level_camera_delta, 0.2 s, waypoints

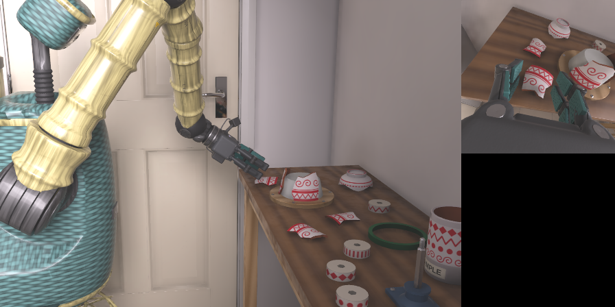R 80 410 1424, 83 56 7, 8 -1 -100, 65. Camera 459, 0 25 97, 100 0 0

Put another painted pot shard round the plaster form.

R503519499501500500474
